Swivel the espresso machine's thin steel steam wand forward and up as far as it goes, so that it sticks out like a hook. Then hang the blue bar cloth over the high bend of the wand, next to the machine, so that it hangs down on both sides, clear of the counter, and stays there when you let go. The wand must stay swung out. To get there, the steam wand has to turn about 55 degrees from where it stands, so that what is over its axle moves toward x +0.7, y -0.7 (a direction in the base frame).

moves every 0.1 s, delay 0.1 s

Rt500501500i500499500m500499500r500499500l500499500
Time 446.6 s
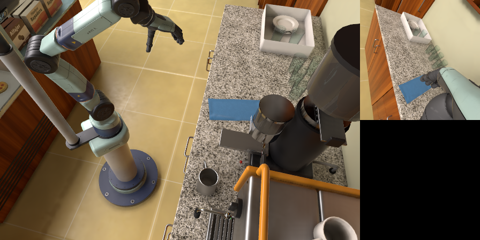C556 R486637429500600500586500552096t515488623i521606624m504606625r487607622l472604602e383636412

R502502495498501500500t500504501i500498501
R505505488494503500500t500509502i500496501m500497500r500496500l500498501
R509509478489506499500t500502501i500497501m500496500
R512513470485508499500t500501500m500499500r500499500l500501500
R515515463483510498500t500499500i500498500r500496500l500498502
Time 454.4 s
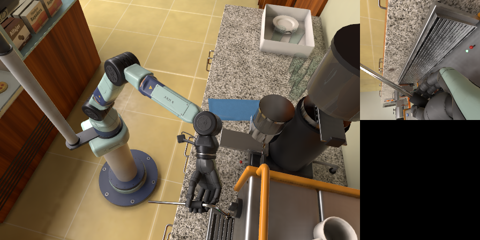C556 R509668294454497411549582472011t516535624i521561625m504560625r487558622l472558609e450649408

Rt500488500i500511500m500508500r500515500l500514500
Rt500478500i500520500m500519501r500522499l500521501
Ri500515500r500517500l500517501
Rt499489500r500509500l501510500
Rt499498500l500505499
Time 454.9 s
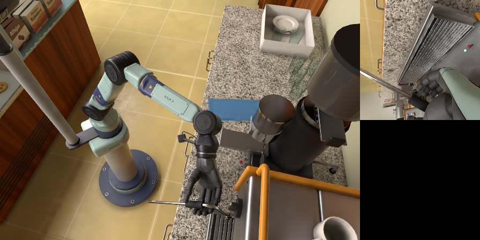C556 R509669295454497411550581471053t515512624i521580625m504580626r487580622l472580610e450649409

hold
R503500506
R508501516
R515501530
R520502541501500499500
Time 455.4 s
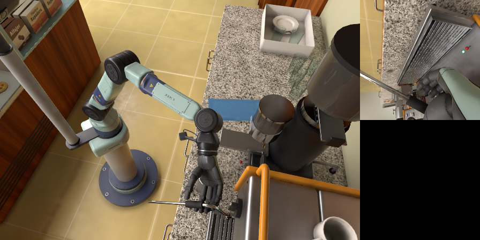C556 R511669298454497411551581471052t515513624i521580625m504580626r487581622l472583609e450648410

R521503551503501497500
R520504556507502494500
R516506560511504491500
R513507561514505488500
R510508561515505486500
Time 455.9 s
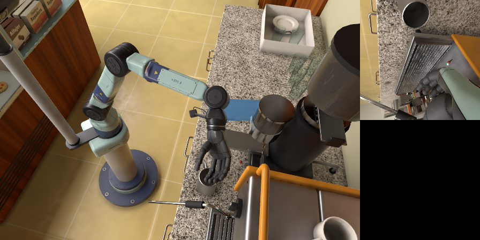C556 R520672325451512414558579479052t515513624i521580625m504580626r487581622l472583609e448646419

R509508561516505485500
R508509561516506486500
R508509561517506486500
R508509560516506486500
R508508560516505486500
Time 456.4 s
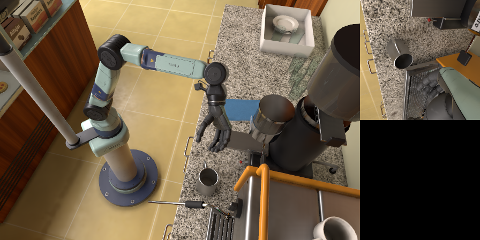C556 R523677350451541423572569491052t515513624i521580625m504580626r487581622l472583609e443643423

R508508560516505486500
R507509560517505486500
R508509559517506485500
R509511559516506485500
R510512558516506486500
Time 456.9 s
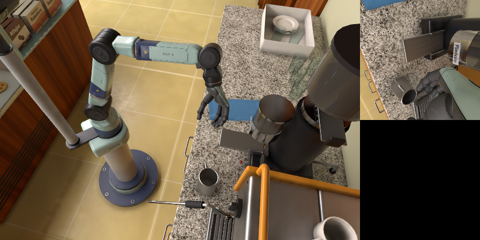C556 R527682378458569441585552500052t515513624i521580625m504580626r487581622l472583609e435639427

R510514557516505486500
R511515556516505486500
R513517555516505485500
R515520554517505486500
R517522552517505486500
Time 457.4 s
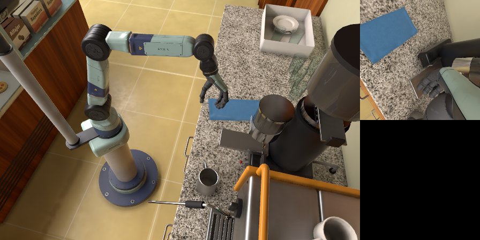C556 R534690407473590466595530503052t515513624i521580625m504580626r487581622l472583609e427637430

R518525550516505486500
R520528549516505485500
R521531546516505486500
R523533543515505486500
R523538535512504489500
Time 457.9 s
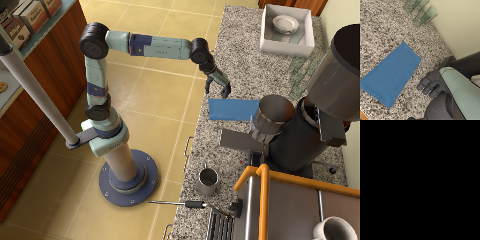C556 R544703430492599491600508500052t515513624i521580625m504580626r487581622l472583609e426636431

R523542525509503491500
R521542512506502495500
R518536504
R512526499
hold
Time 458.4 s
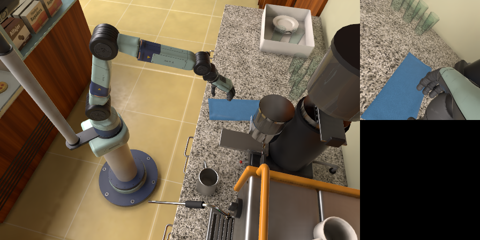C556 R553720437499600500600501497052t515513624i521580625m504580626r487581622l472583609e434639433

hold
hold
R499512500
R499525500
R498540501
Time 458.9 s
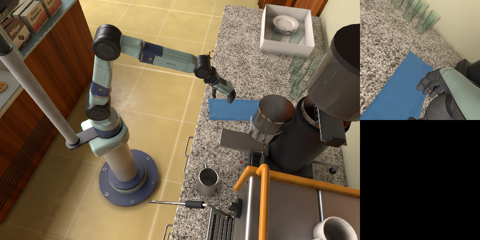C556 R553723436500600500600500497052t515513624i521580625m504580626r487581622l472583609e435639433

R498545501
R498543501
R498537500
R499527500
R499521500
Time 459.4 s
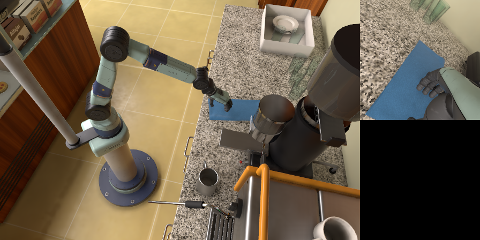C556 R552742437499600500600501497052t515513624i521580625m504580626r487581622l472583609e442643434

R500512500
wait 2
R500503500t500506500i500495500m500495500r500495500l500494500
hold
R501503500i500495500r500495500l500494500
R500503500t501505500i500495500m500495500r500495500l500494500
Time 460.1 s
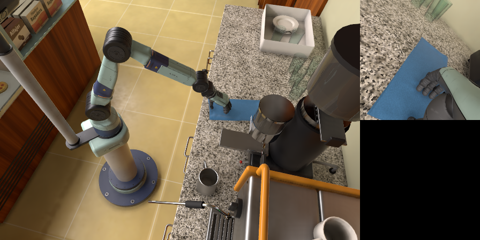C556 R553744437500600500600500497046t514515624i521576625m504576625r487577622l472578609e443643434

Ri500495500m500495500r500495500l500494500
Rt501504500i500495500r500494500l500494500
Rt500505500i500495500m500495500r500494500l500495500
Ri500495500m500495500r500494500l500495500
Rt500505500i500495500m500495500r500494500l500495500
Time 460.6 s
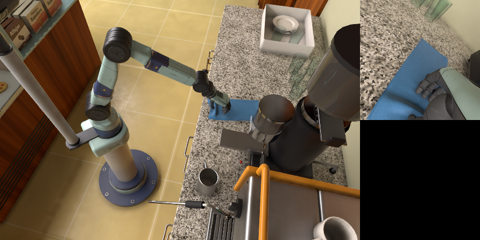C556 R553744437500600500600500497037t515518624i521571625m504571625r487569622l472570609e443643434

Rt500505500i500495500m500495500r500494500l500495500
Rt500505500i500495500m500495500r500494500l500495500
Rt500506500i500494500m500495500r500494500l500495500
Rt501506500i500494500m500495500r500494500l500495500
Rt501507500i500494500m500495500r500494500l500495500
